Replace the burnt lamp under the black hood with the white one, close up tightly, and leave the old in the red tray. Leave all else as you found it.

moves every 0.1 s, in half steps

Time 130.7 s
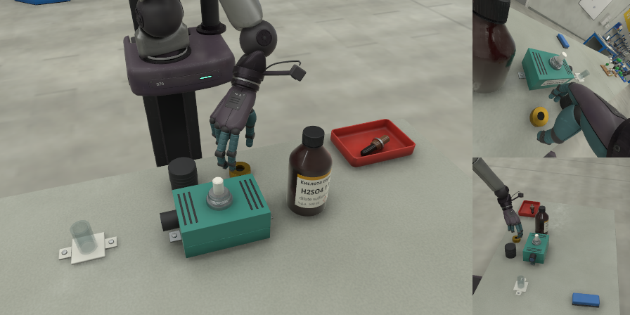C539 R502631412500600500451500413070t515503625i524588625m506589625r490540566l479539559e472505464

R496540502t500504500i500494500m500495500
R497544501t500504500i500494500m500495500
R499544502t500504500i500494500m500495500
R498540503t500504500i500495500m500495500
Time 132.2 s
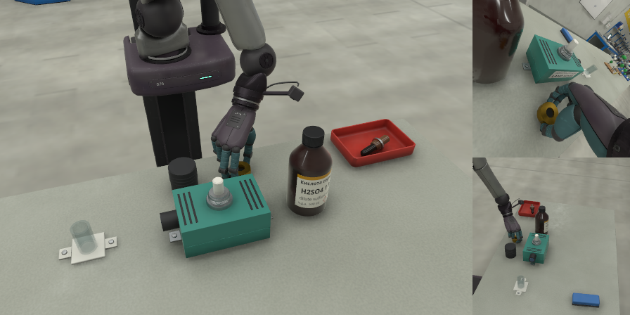C539 R502642412500600500451500413042t515518624i524575625m506574625r490540565l479539558e479511457

Rr500500497
Rt502526494i499488498m500485495r500500497l501501497
hold
R497494501r500500497l500500498
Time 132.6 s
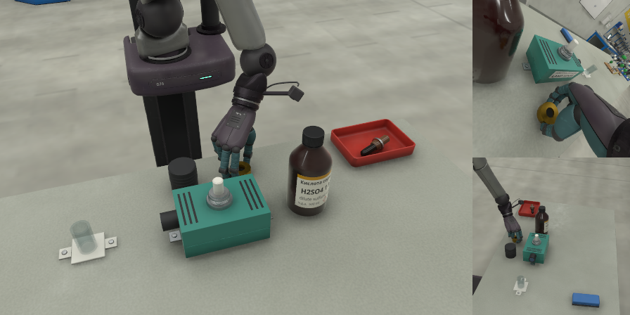C539 R502642412500600500451500413041t515518624i524574625m507573625r490540561l479540555e480511457

R497478501m499485496r500500497l500500498
R497456501t501519496i499493499m499489497l500500498
R496422495500498500500t501518496r500501498l500501498
R493392481500494500500
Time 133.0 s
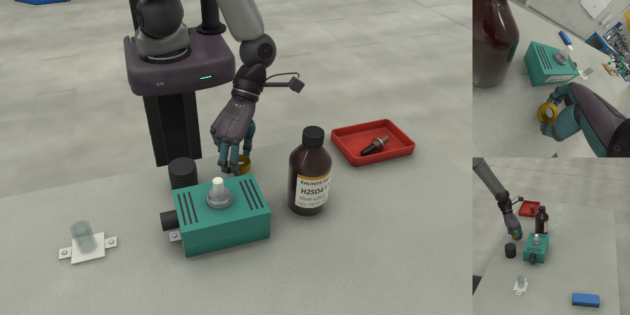C539 R502635412500600500451500413041t515518624i524574625m506573625r490540558l479540552e476508460

R486380449500488500500t501521496i499491499m500488497r500501499l500501499
R478382416500480500500t501524495i499490498m500487496r499501499l500501499
R470396384500472500500t502526494i499489498m500486496
R466408364500466500500r500501499l500501499
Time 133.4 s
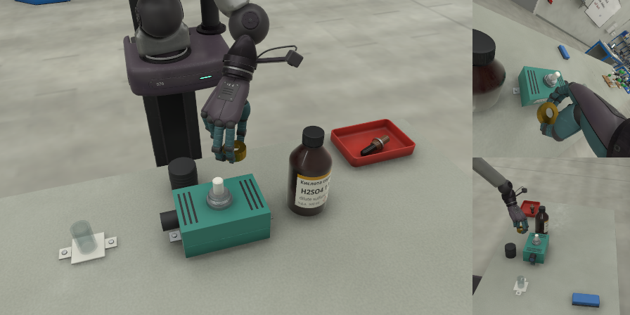C539 R499617399500600500461500408040t515518624i524574625m506573626r490541557l478541551e465502468

R464420356500464500500r500502499
R463430360498466499500t501526494
R469460385498472499500
R476494420498480499500
